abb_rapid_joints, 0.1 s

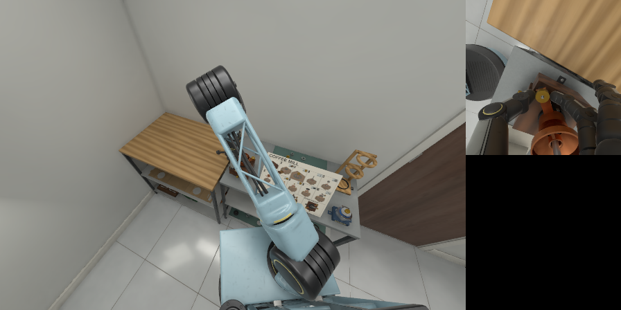R joints -34 50 -26 110 45 27 -21, 671 147 108, 5 0 -100, 100 -5 5, 26, tips 0 -27 176, 30 100 174, 0 23 178, -30 100 175. Torso joints 660. Base. Camera 17 197 987, 64 -5 -77, -8 -100 0
MoveAbsJ [-34.3,50.3,-26.0,110.0,44.8,27.1,-20.6], vmax, fine, tool0;
g_MoveTo 26.3;
Set_thumb [0.0,-26.7,175.7];
Set_index [30.3,100.4,174.0];
Set_middle [0.0,22.9,177.6];
Set_ring [-30.3,100.0,174.8];
Set_torso [659.7];
Set_base [0.0,0.0,0.0];

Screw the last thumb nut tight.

g_MoveTo 27.9;
Set_thumb [0.0,-27.2,175.9];
Set_index [30.3,106.1,170.2];
Set_middle [0.0,24.0,177.9];
Set_ring [-30.3,105.5,171.3];
Set_base [-0.1,0.0,0.0];
